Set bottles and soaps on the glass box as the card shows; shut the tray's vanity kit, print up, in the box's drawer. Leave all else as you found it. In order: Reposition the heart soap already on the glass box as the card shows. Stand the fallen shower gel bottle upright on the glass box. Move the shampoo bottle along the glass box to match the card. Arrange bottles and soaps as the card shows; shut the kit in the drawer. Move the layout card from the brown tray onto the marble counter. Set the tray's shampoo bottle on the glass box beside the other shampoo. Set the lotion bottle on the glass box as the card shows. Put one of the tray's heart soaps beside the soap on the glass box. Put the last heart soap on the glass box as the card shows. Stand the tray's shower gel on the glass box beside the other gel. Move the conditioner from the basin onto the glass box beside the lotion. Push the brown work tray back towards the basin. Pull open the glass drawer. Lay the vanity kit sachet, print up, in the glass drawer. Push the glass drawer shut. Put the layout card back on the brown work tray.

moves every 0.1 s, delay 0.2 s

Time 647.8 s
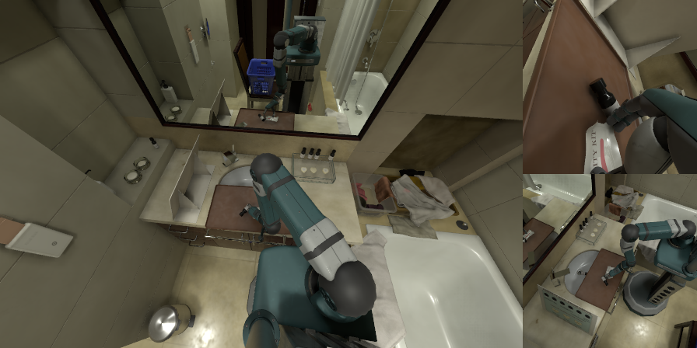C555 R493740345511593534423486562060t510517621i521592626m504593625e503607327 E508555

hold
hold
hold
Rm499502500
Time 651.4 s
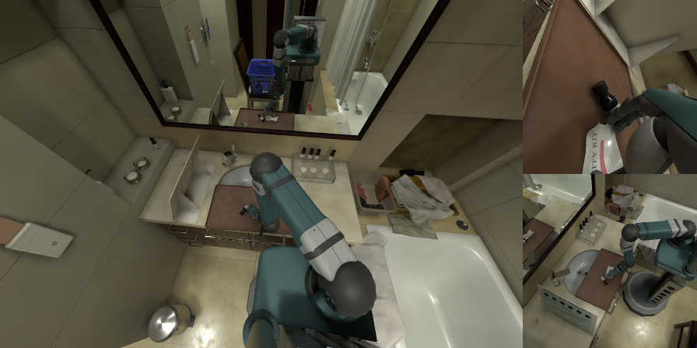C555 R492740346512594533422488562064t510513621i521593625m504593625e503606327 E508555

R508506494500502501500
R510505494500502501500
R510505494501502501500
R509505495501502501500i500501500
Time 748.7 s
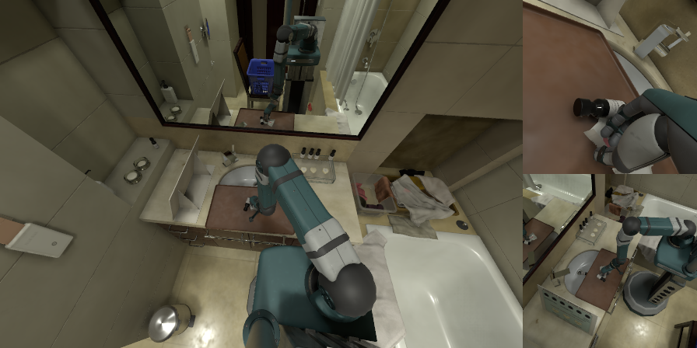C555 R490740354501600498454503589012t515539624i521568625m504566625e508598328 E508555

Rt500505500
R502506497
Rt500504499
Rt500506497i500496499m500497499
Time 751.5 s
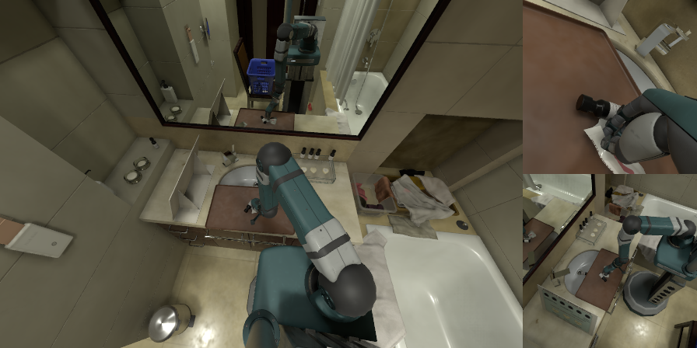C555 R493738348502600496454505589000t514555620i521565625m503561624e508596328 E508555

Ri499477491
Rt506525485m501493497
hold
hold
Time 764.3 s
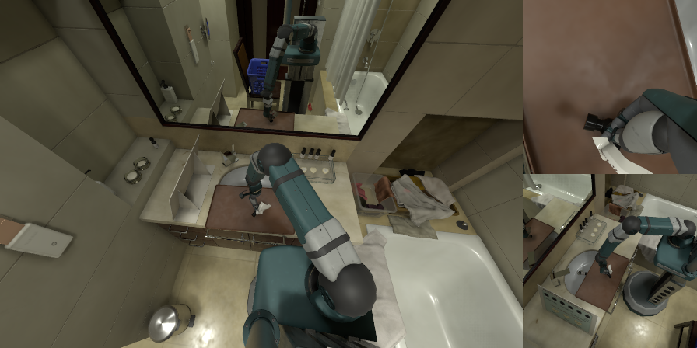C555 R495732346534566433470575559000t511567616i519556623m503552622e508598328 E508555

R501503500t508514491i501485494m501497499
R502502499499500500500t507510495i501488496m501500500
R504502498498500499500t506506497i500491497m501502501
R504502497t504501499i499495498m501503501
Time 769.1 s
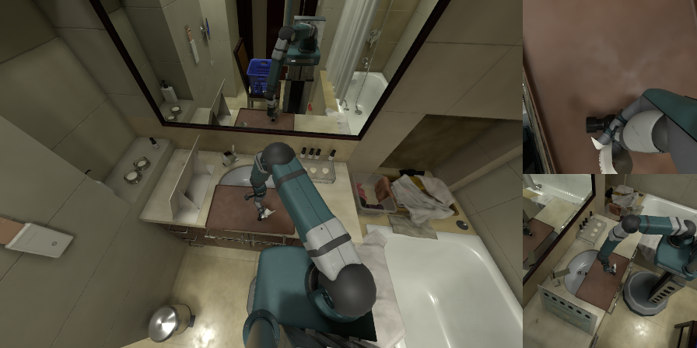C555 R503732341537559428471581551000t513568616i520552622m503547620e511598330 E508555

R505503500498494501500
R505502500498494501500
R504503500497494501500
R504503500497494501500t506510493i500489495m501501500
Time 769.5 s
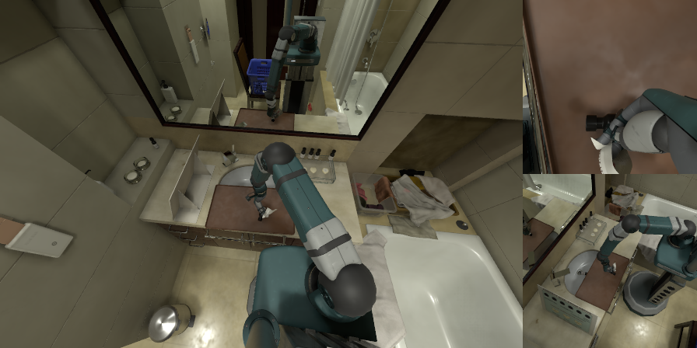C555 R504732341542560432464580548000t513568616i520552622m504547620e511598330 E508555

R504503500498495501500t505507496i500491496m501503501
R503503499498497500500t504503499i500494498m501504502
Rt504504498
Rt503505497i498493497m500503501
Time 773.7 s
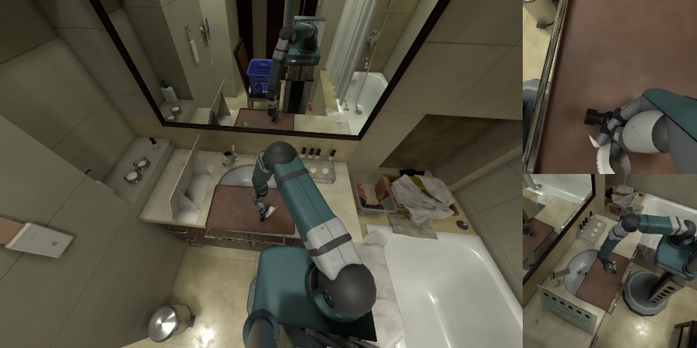C555 R508732343555564447443575532000t515568615i523550622m504546620e513597331 E508555

R504506497503499502500
R504505497503500501500
R504505497503500501500
R504506497503499501500
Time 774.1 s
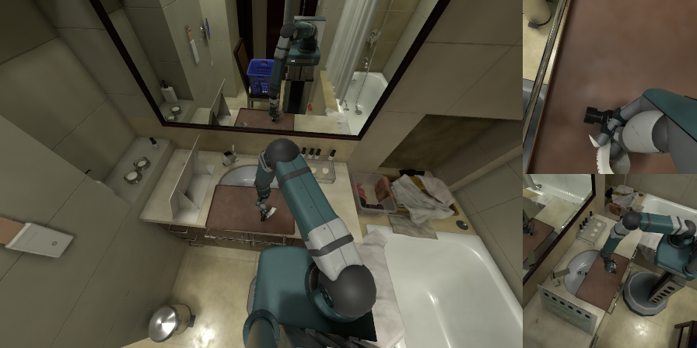C555 R510733343553571455439570537000t515568615i523550622m504547621e514594330 E508555

R504506497502499501500
R503505497501499500500
hold
R501505498
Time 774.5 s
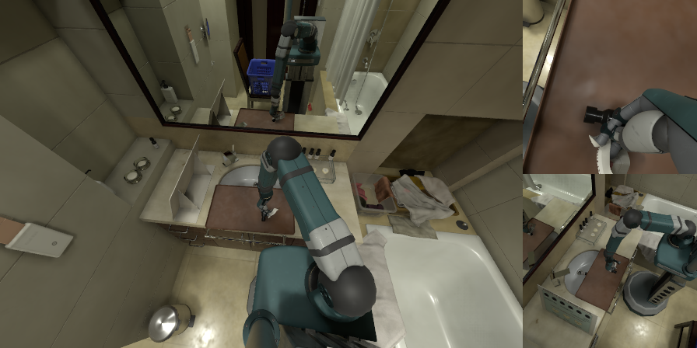C555 R511734343552575460436566540000t515569615i523550622m504547621e515592330 E508555

R501505498497501499500
hold
hold
hold
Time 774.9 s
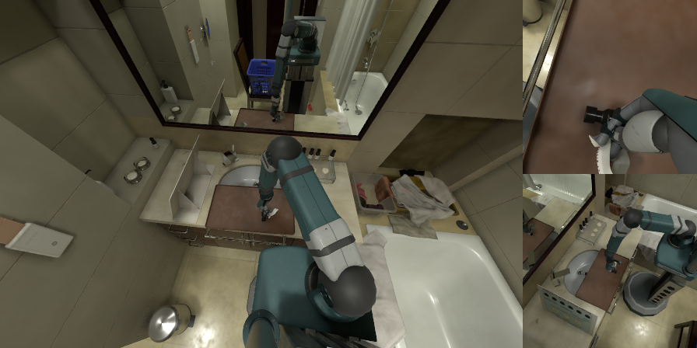C555 R511734343552576461436565540000t515569615i523550622m504547621e515592330 E508555

hold
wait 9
R500506498
R500508498
R501509497
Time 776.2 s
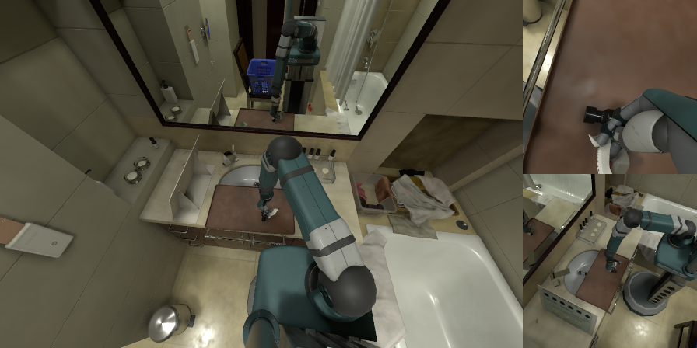C555 R511734343552576461435565540000t515569615i523550622m504547621e515592330 E508555

R501509497
R501510497
hold
hold
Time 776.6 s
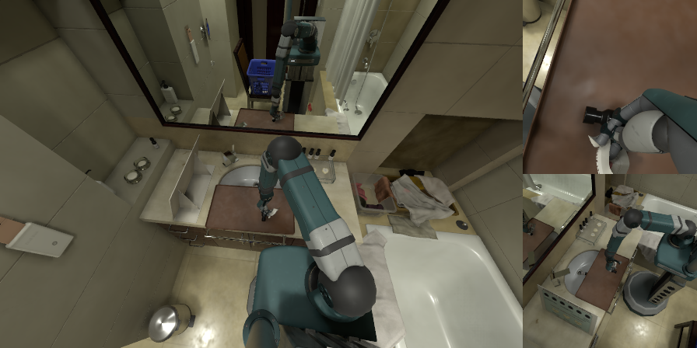C555 R511735343552577462435564541000t515568616i523550622m504546621e515592330 E508555

R502510497495502498500
R503510496
R503510496
R503510496495502498500
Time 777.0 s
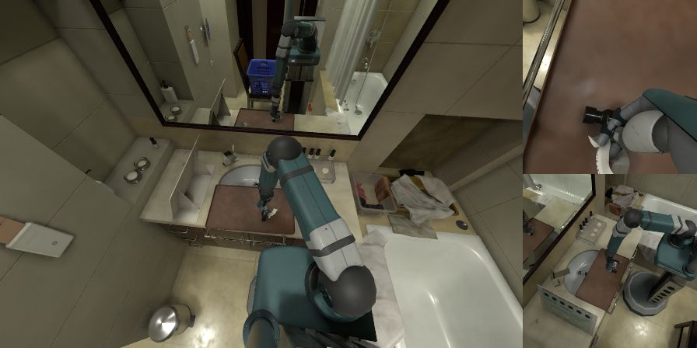C555 R511735344552577462435564542000t515568616i523550622m504545621e515592331 E508555

R503510496
Rt505514490
R502509496i497488494
R502510495494502498500
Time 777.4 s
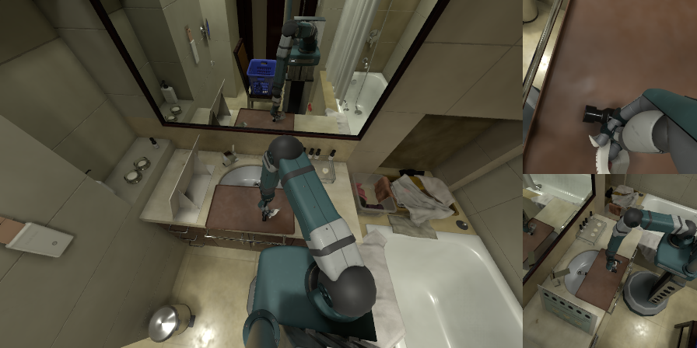C555 R513735343551577463435563543000t515568615i523550622m504545621e516592331 E508555

R503510495
Ri494491495m500501499
R502509494
R501509494495501498500i494490495
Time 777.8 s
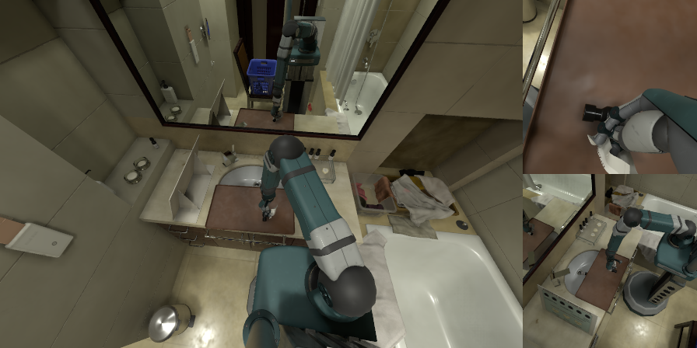C555 R514735343551577462436563543000t517569615i526549621m505543620e517592331 E508555

R502509494i495488494
R502509494495501498500t504512492
R502509494i497486493
R501509494i499485492
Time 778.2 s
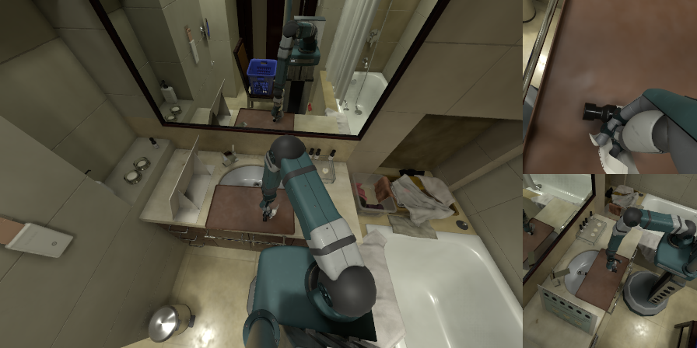C555 R515736343550577461436563544000t514570614i522551623m505543620e517593331 E508555

hold
R498508495m500504501
hold
R498509497
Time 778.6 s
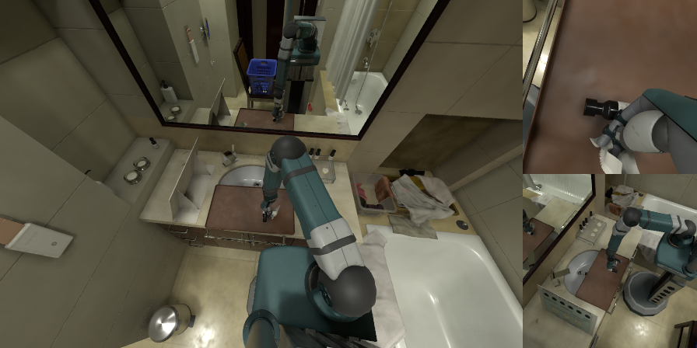C555 R515737342550576460437564544000t512570614i520550622m505542618e518593332 E508555

hold
hold
hold
hold
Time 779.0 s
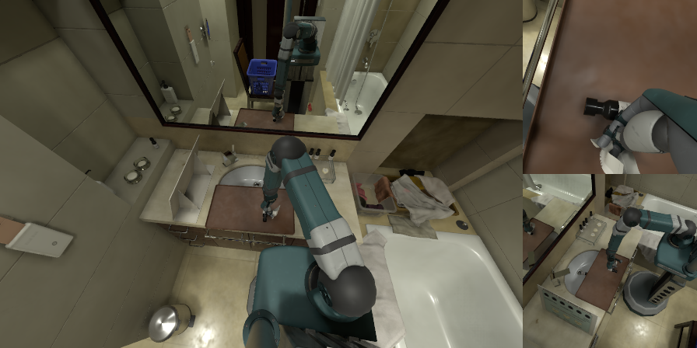C555 R516737342550577460437564543000t512570614i520550622m505542618e518594332 E508555

hold
hold
hold
hold
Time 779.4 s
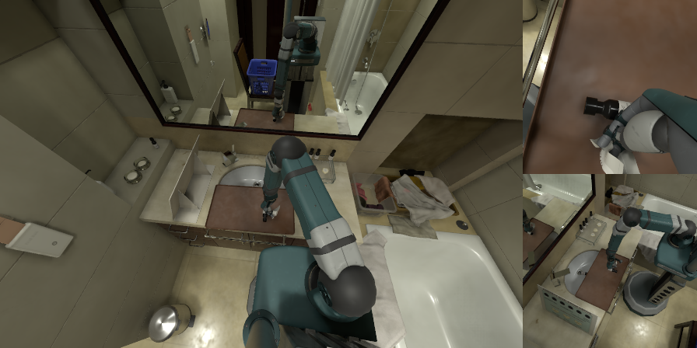C555 R516737342550577460437564543000t512570614i520550622m505542618e518594332 E508555

hold
hold
hold
hold
hold
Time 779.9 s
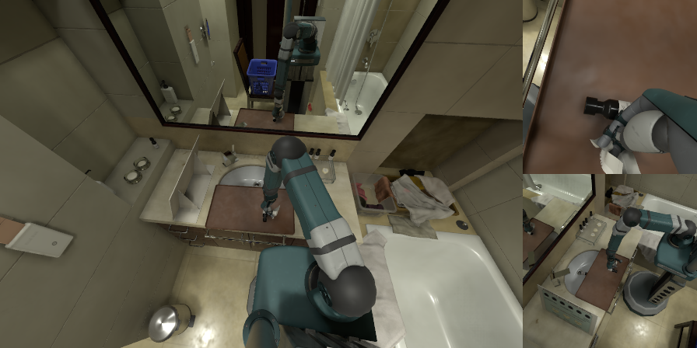C555 R516737342550576460437564543000t512570614i520550622m505542618e518594332 E508555

hold
R496509496
R496510496
R496511496
hold
R496511495495500498500
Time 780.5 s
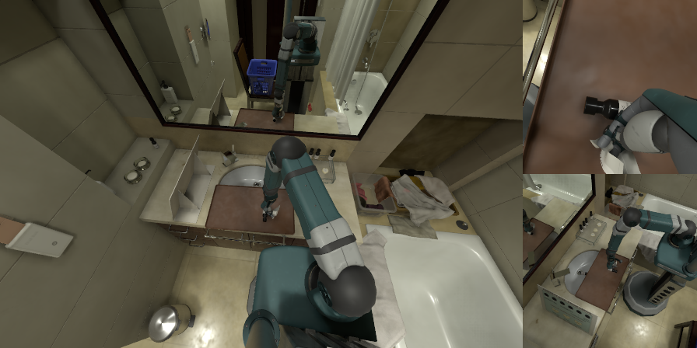C555 R516737343550577460437564544000t512570614i520549622m505542618e518594332 E508555

R496511495494501498500
R496511495494501497500
R496510494494501497500
R495510494494501497500
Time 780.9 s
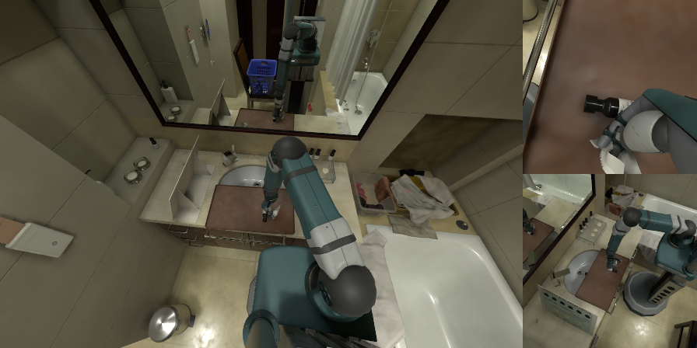C555 R517738343551576459437565542000t512570614i520549622m505542618e518595333 E508555

R495511494494501497500
R495511494494501497500
R495511493494502497500
R494511493494502497500
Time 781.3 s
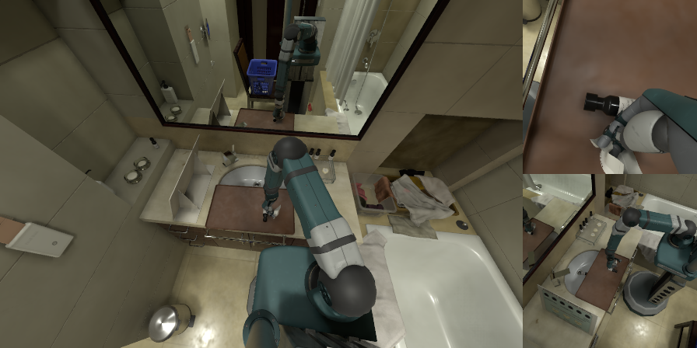C555 R518738343551574456438567541000t512571614i520549622m505542618e519596333 E508555

R494510493494501497500
R494510493494501497500
R494511492494502497500
hold
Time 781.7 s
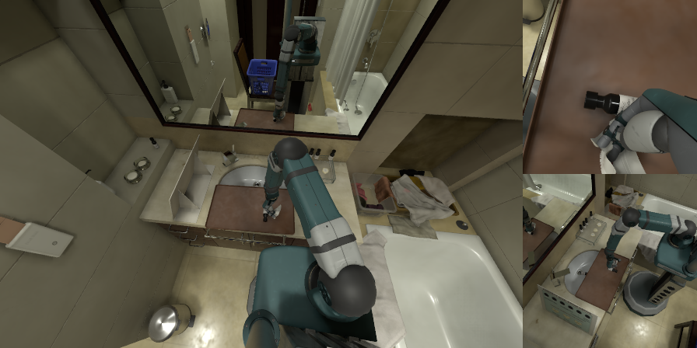C555 R519738343552572454439569539000t512571614i520549622m505542618e520597333 E508555

R494512492
hold
hold
R493512492
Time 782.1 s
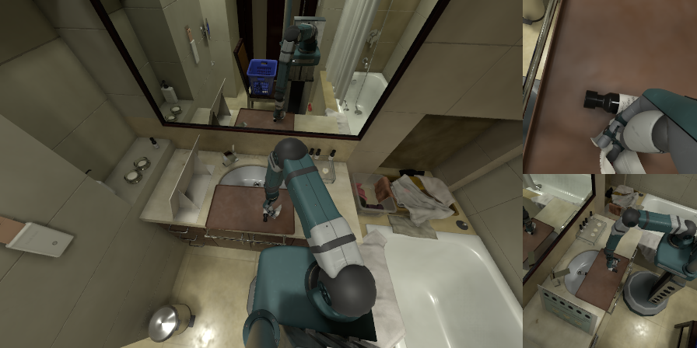C555 R519738343552572454439569539000t512571614i520550622m505543618e520597334 E508555

hold
hold
hold
hold
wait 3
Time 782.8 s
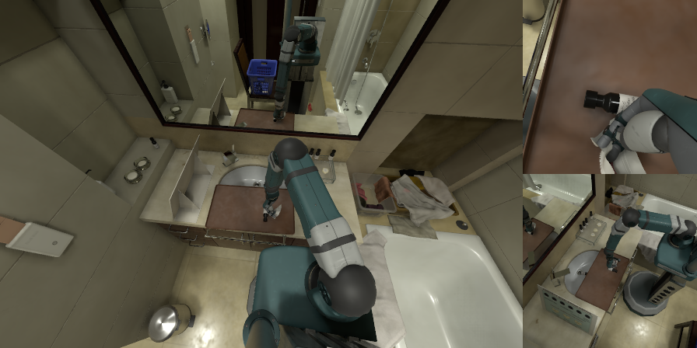C555 R519738343552572454439569539000t512571613i520549622m505543618e520597334 E508555

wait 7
R494512492494502497500
R494512492493502497500
R494512492493502497500
R495512491
R495512491494502497500
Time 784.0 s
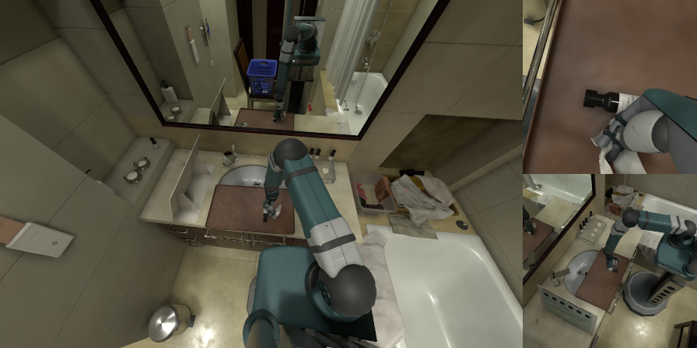C555 R519738343552570452440570537000t512571613i520550622m505543618e521598334 E508555

R495512490493502497500
R495512490493502497500
R495512490493502497500
R496512489493502497500
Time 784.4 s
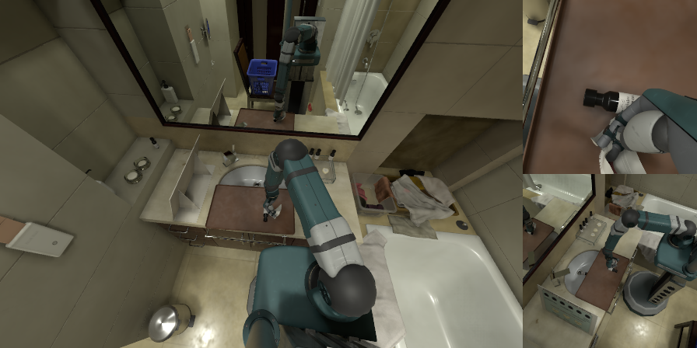C555 R520738343553569450440572536000t512572613i520550622m504543618e521599334 E508555

R496513489493502497500
R495513489493502497500
R495512488493503496500t507509494
R495513488493503496500
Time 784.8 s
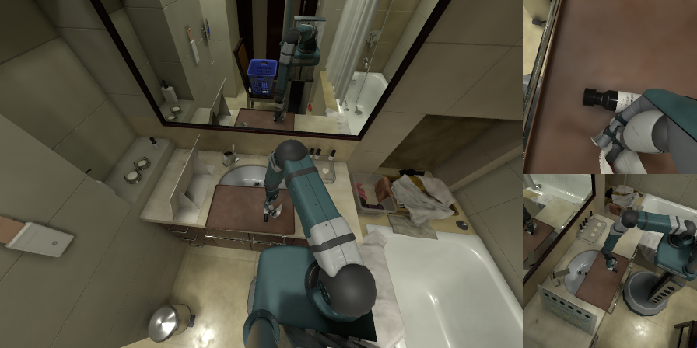C555 R521738343553566447441574533000t512572613i520550622m504543618e522600335 E508555

R495513488493502496500
R494512487493502496500
R494512487493502496500
R493512487493502496500
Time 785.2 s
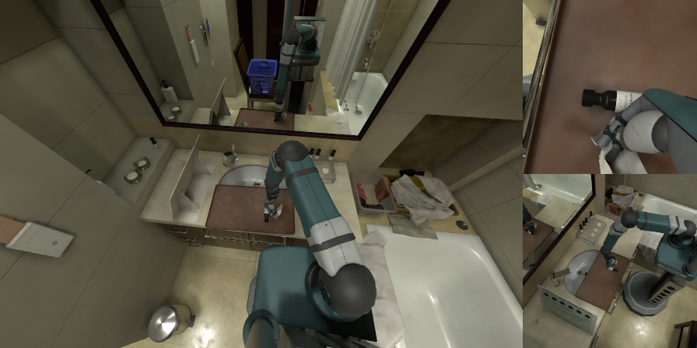C555 R522738343553564445442575531000t512572613i520550622m504543619e522601335 E508555

R493512487493502496500
R493512487493502496500
R493513486493502496500
R493512486493502496500
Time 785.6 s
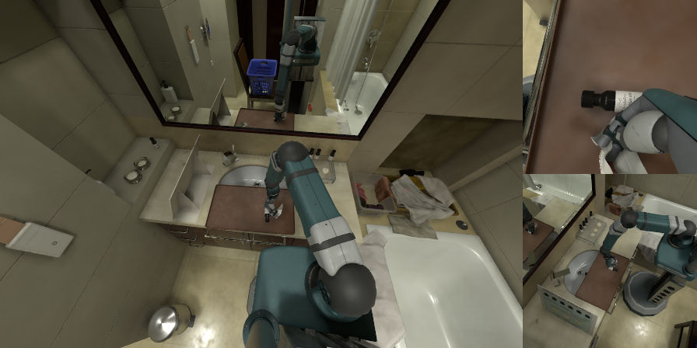C555 R522738343554562443443577529000t512572613i520550622m504543619e523602335 E508555

R492512486492502496500
R491513486493502496500
hold
R490512486
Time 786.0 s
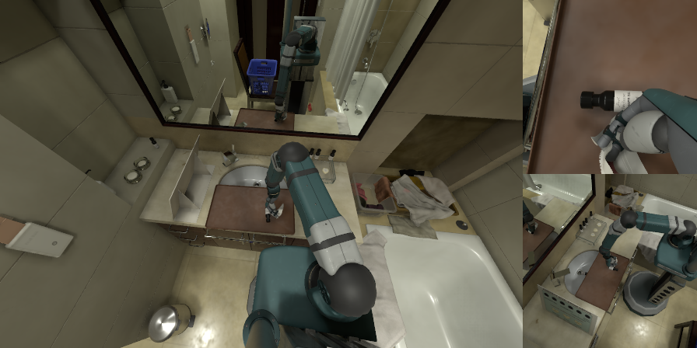C555 R523738343554560441443578527000t512572613i520550622m504543618e523603336 E508555

hold
R489512486
hold
hold
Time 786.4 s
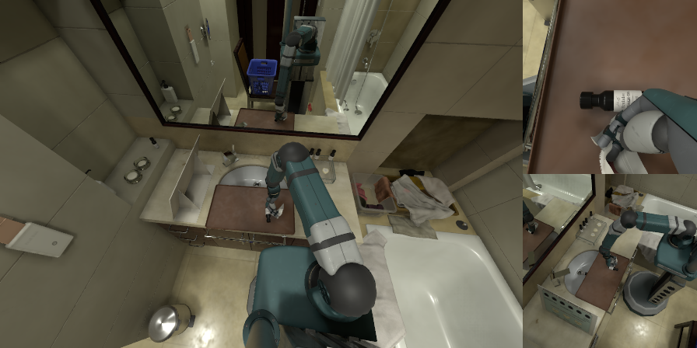C555 R523738343554560441444578527000t512572613i520550622m504543618e524603336 E508555

hold
hold
hold
hold
hold
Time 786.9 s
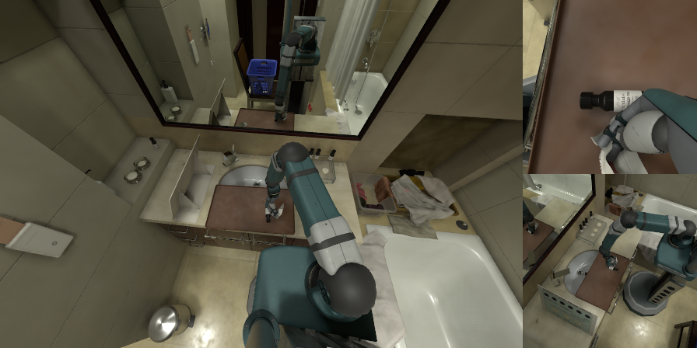C555 R523738343554560440444578528000t512572613i520550622m504543618e523603336 E508555

hold
hold
hold
hold
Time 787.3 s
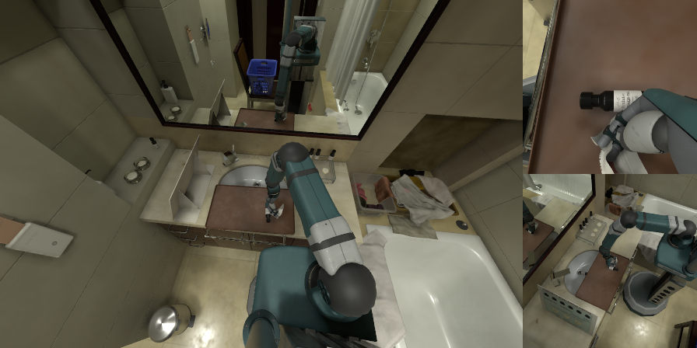C555 R523738343554560441444578528000t512572613i520550622m504543618e523603336 E508555

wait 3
R490509486
R490506486
R490503486
R491501487
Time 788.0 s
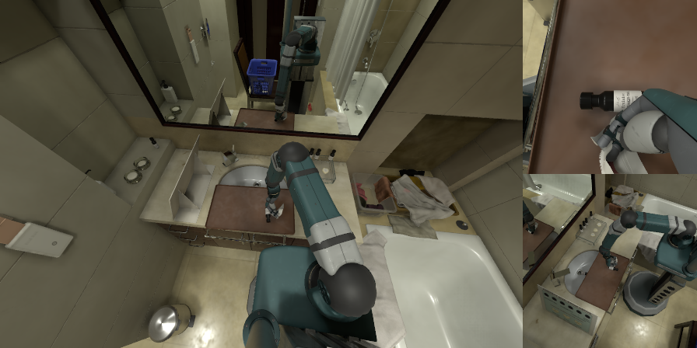C555 R523737342554559440444578527000t512572613i520550622m505543618e523603335 E508555

R491499489
R491497492497501497500
R491496494498503497500
R492496496499505497500
